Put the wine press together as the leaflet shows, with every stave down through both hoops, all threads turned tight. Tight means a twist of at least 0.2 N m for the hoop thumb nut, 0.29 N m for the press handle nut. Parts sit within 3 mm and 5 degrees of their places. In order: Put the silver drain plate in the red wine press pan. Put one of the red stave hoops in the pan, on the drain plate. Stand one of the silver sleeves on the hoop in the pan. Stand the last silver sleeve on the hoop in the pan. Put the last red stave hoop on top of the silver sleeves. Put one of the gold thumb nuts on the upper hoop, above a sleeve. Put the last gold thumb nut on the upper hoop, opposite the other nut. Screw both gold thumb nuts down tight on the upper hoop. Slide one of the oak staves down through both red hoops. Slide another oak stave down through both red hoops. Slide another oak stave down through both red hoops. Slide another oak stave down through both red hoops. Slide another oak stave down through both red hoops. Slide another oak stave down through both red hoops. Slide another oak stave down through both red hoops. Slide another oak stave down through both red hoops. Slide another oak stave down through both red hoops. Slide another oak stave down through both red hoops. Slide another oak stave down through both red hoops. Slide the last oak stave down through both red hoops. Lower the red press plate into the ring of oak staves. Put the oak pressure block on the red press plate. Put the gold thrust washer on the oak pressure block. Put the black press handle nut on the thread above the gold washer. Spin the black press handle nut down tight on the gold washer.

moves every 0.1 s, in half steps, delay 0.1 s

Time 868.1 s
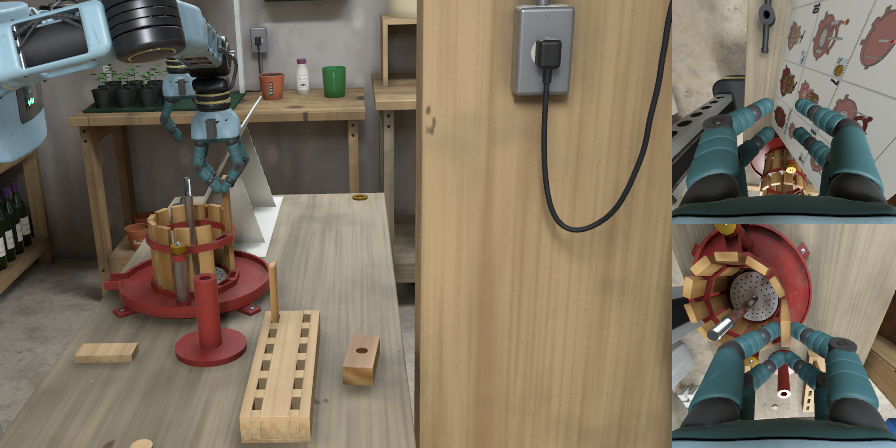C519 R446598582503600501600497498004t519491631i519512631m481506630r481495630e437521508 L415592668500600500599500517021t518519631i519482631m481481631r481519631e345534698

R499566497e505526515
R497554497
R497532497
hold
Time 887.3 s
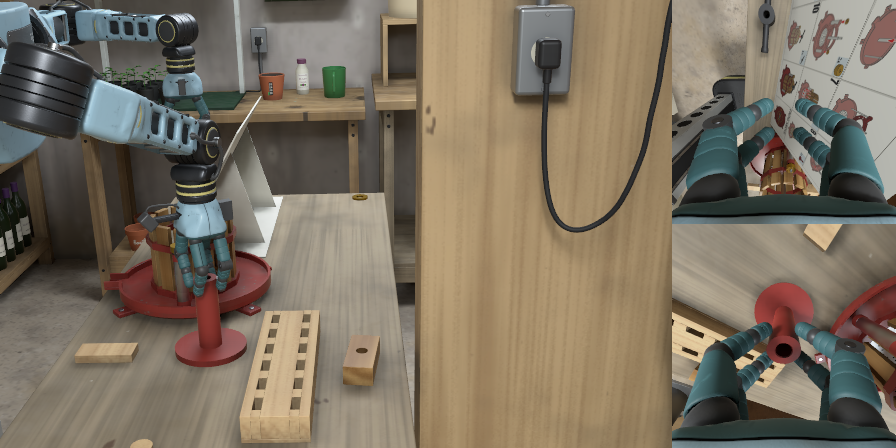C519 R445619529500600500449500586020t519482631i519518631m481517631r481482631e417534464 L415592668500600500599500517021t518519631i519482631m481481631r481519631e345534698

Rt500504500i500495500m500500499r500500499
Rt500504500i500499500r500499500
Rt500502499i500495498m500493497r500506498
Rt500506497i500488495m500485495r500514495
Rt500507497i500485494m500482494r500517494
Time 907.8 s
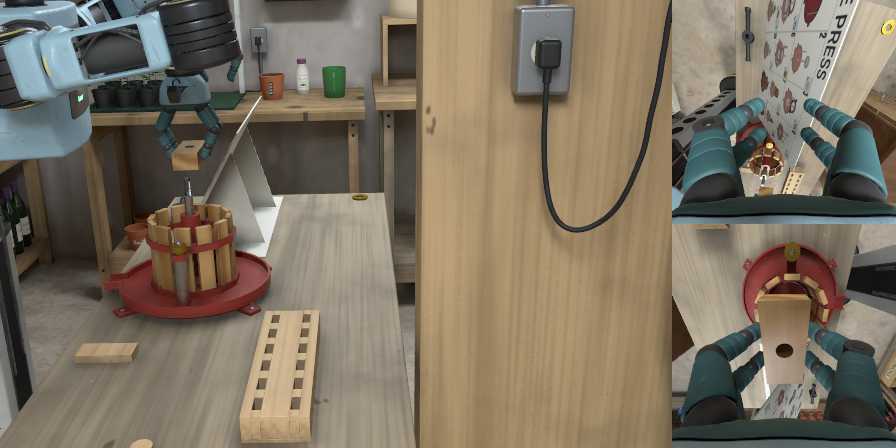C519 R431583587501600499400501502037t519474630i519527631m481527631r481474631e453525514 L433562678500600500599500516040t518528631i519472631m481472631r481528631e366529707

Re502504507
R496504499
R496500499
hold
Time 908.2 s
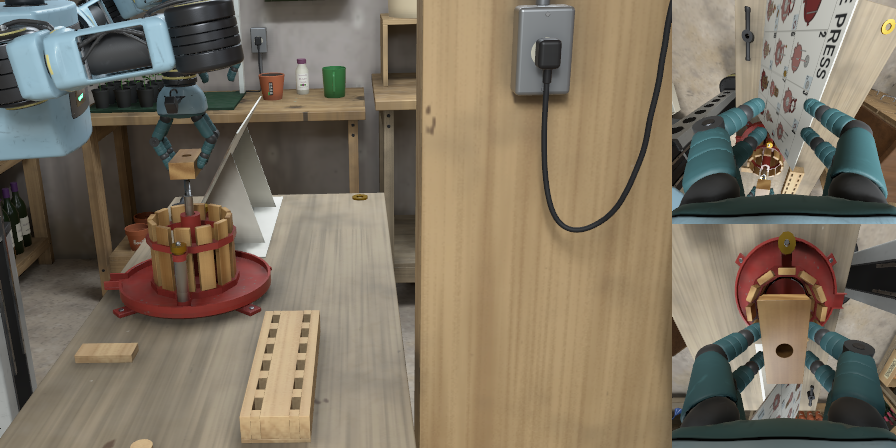C519 R430586587500600500400500501037t519474630i519527631m481527631r481474631e454525515 L433562678500600500599500516040t518528631i519472631m481472631r481528631e366529707

hold
hold
R499498496
R498498495
R498500495
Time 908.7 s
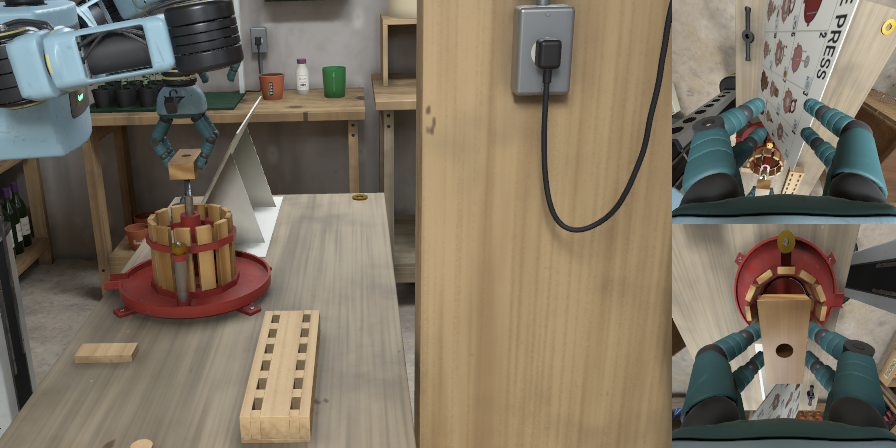C519 R430586587500600500400500501037t519474630i519527631m481527631r481474631e454525515 L433562678500600500599500516040t518528631i519472631m481472631r481528631e366529707

hold
hold
R499498497
hold
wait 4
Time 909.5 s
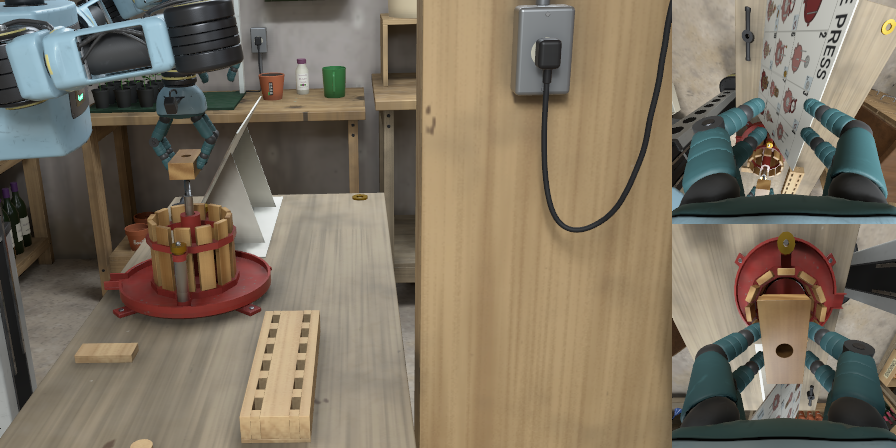C519 R430586587500600500400500501037t519474630i519527631m481527631r481474631e454525515 L433562678500600500599500516040t518528631i519472631m481472631r481528631e366529707

R497518497500498500500
R495538496
R495544496
R495536496
R497526497
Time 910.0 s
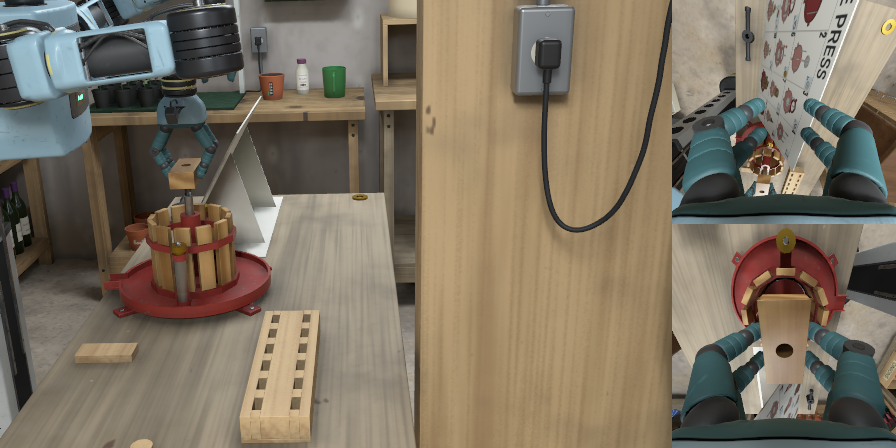C519 R430592587500600500400500500037t519474630i519527631m481527631r481474631e454529515 L433562678500600500599500516040t518528631i519472631m481472631r481528631e366529707

R497522497t500522493i500465484
R497514497
hold
hold
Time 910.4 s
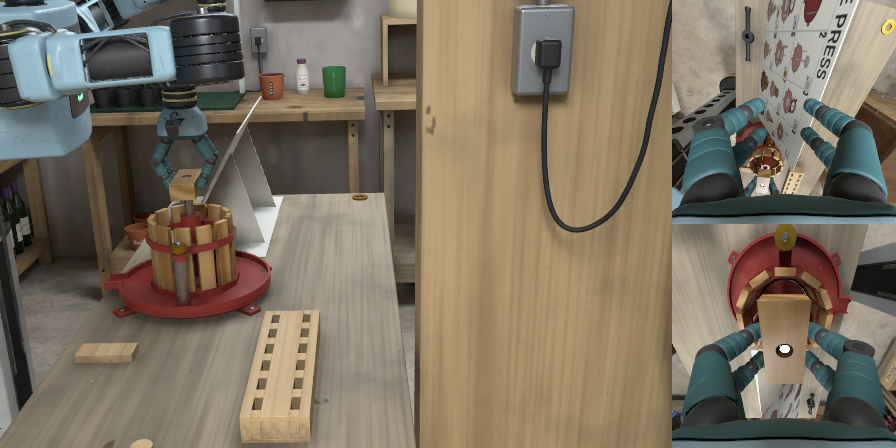C519 R430596587500600500400500500037t519474630i519527631m481527631r481474631e454530515 L433562678500600500599500516040t518528631i519472631m481472631r481528631e366529707

hold
R499504497499500502500
R501510498
R501514498
R499514497
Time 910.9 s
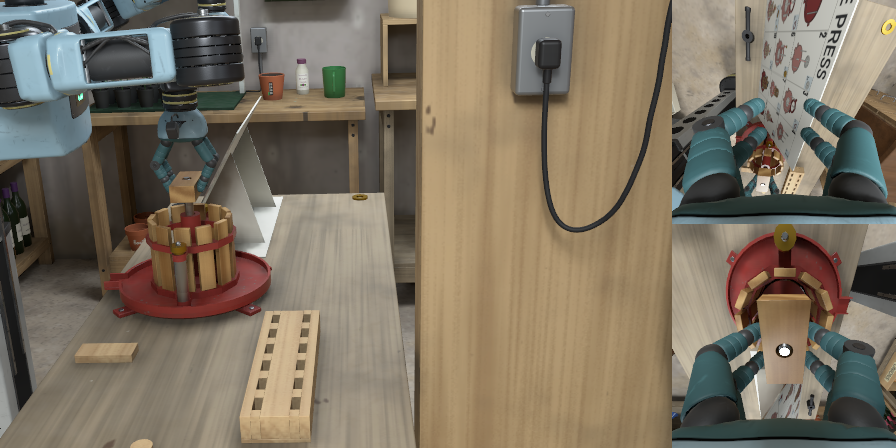C519 R430597587499600499400499500037t519474630i519527631m481527631r481474631e454531516 L433562678500600500599500516040t518528631i519472631m481472631r481528631e366529707

hold
R498504499
hold
hold
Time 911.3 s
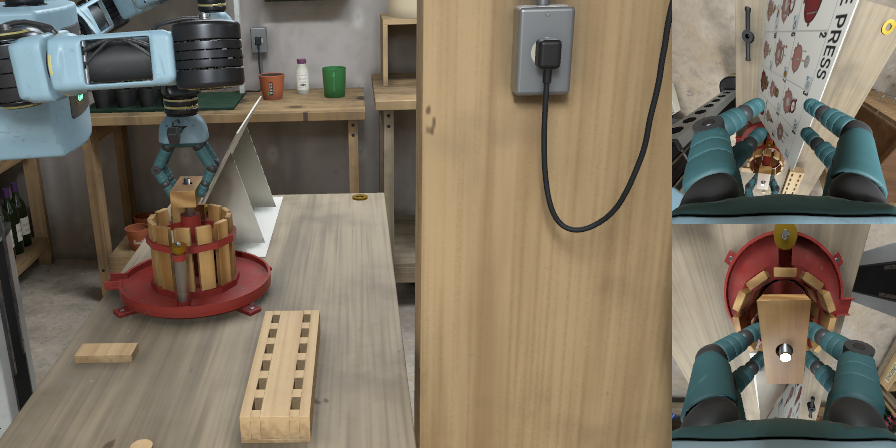C519 R430599587499600499400499500037t519474630i519527631m481527631r481474631e454532516 L433562678500600500599500516040t518528631i519472631m481472631r481528631e366529707

hold
R497512497
R497526497
R497536497
R499534497
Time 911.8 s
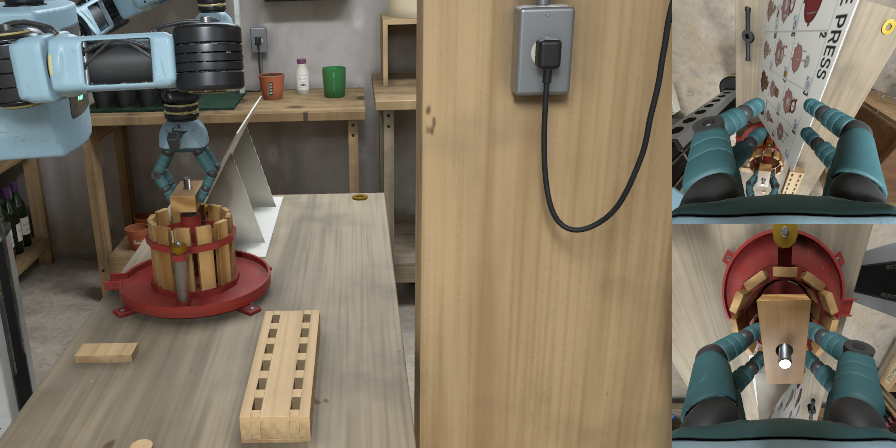C519 R430602587499600499400499500037t519474630i519527631m481527631r481474631e455534516 L433562678500600500599500516040t518528631i519472631m481472631r481528631e366529707

R497522497501498498500
hold
hold
R499500497
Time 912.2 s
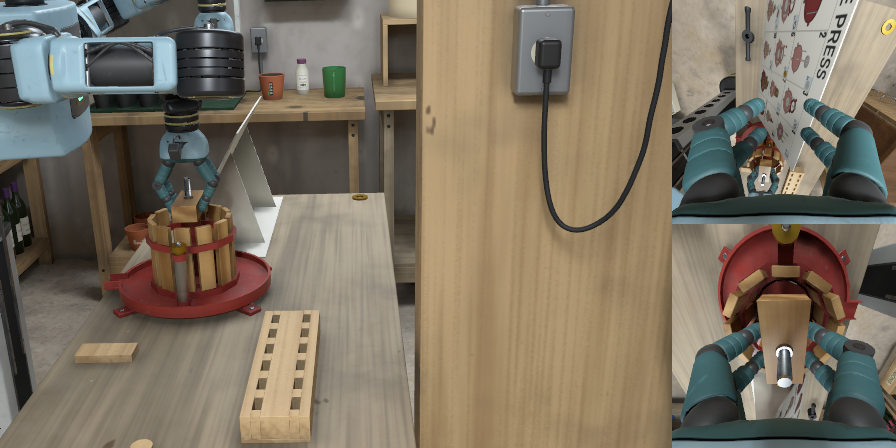C519 R429605587500600500400500500037t519474630i519527631m481527631r481474631e455535517 L433562678500600500599500516040t518528631i519472631m481472631r481528631e366529707

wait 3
Rt500511497i500481494m500481494r500518494
Rt499500500i500500501m500499500r500499500
Rt500498500i500502500m500502500r500498500
Rt500496500i500504500m500504500r500496500
Rt500494500i500506500m500506500r500494500
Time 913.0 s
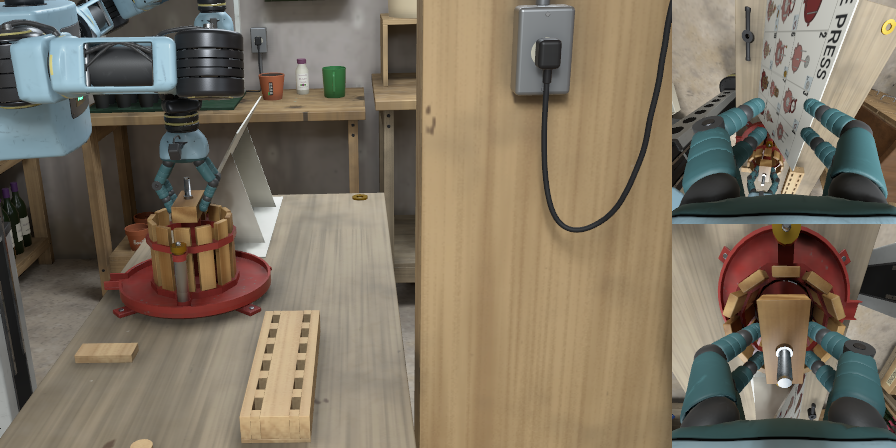C519 R430605587500600500400500500043t518471631i519530631m481530631r481471631e455535516 L433562678500600500599500516040t518528631i519472631m481472631r481528631e366529707

Rt500494500i500506500m500506500r500493500
Ri500504500m500504500r500496500
Rt500498500i500501500
R499488497
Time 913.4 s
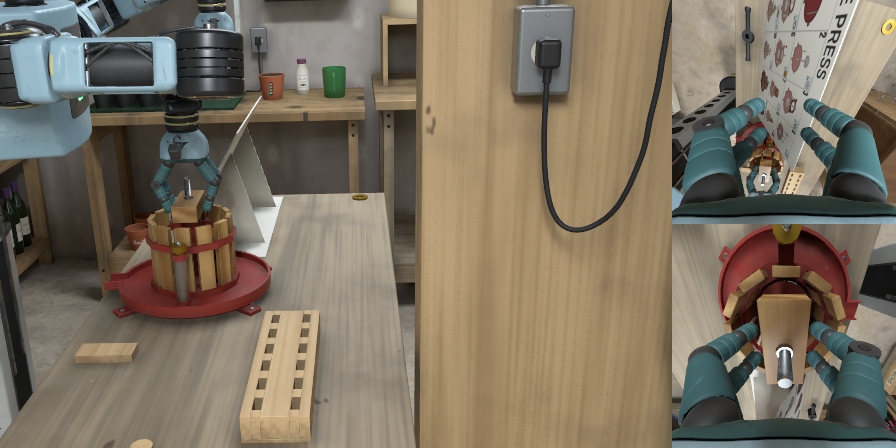C519 R430605587500600500400500500053t518465631i519535631m481535631r481466631e455535516 L433562678500600500599500516040t518528631i519472631m481472631r481528631e366529707

R499470497e499482496
R499442497e499464491
R501414496
R512398485
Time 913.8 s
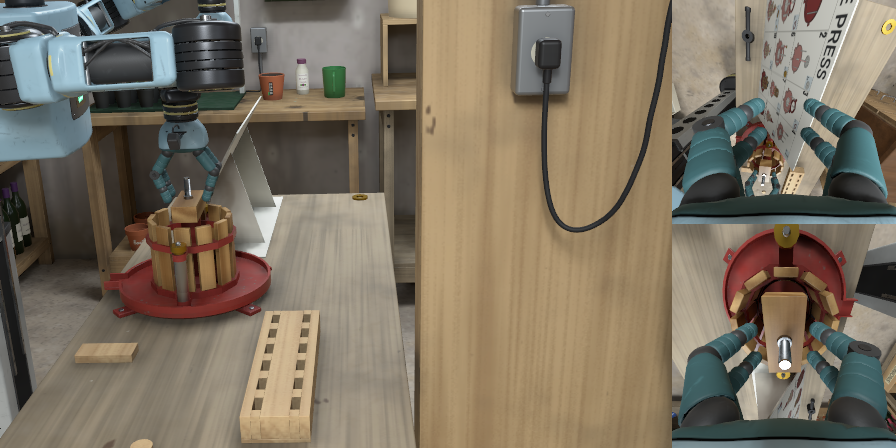C519 R430597587500600500400500500053t518465631i519534631m481535631r481466631e454530515 L433562678500600500599500516040t518528631i519472631m481472631r481528631e366529707

R523394464
R537412437
R549444409500498500500
R558476391
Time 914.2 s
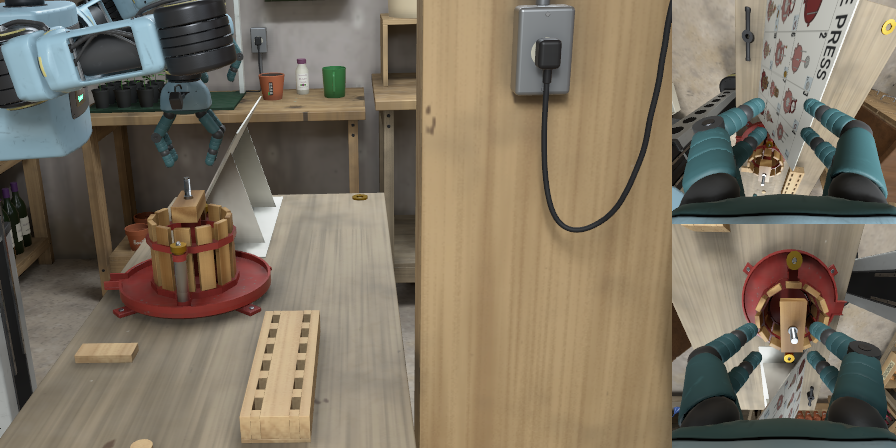C519 R436581578500600501400500499053t518465631i519534631m481535631r481466631e451524502 L433562678500600500599500516040t518528631i519472631m481472631r481528631e366529707

R559498381e446514377
R558510378497498501500e436516382
R556514378
R554514377498498499500
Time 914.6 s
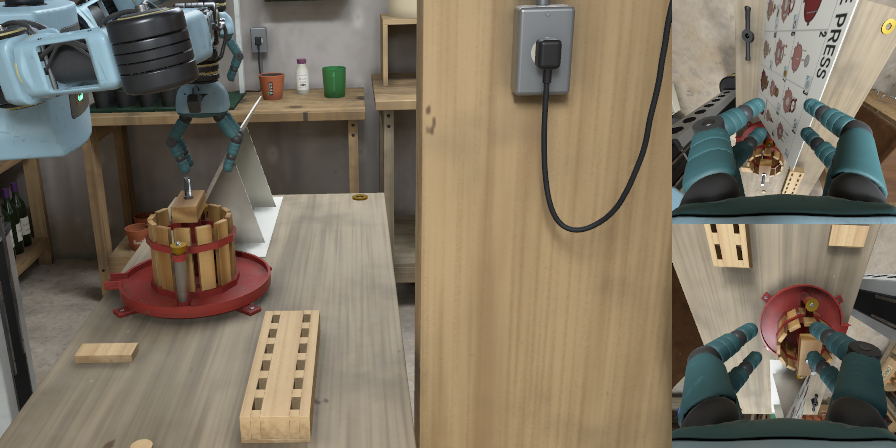C519 R446581557500600501400500498053t518465631i519534631m481535631r481466631e440527480 L433562678500600500599500516040t518528631i519472631m481472631r481528631e366529707

R550514376
R548514375498498499500
R545516374
R543522373498498499500
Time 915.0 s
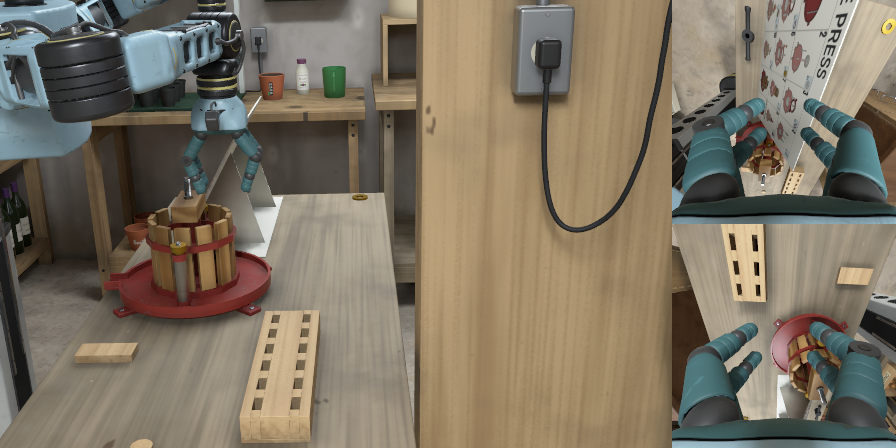C519 R455584535499600501400499497053t518465631i519534631m481535631r481466631e424532465 L433562677500600500599500516040t518528631i519472631m481472631r481528631e366529707

R540530374
R534550387
R525578405496498499500
R515596433
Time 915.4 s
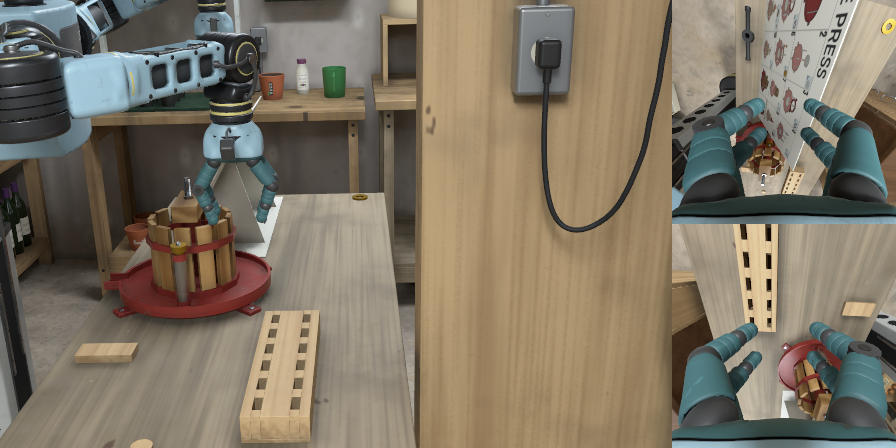C519 R462592515499600501400499496053t518465631i519534631m481535631r481466631e410535458 L433562677500600500599500516040t518528631i519472631m481472631r481528631e366529707

R504600459
R498578480
R496546492
R497518497
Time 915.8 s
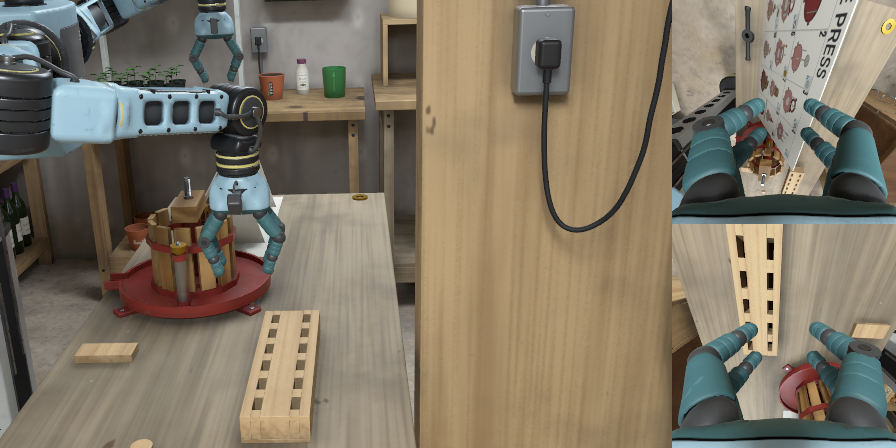C519 R463606510499600500400499495053t518465631i519534631m481535631r481466631e409537458 L433562677500600500599500516040t518528631i519472631m481472631r481528631e366529707

hold
hold
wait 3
R497498501
hold
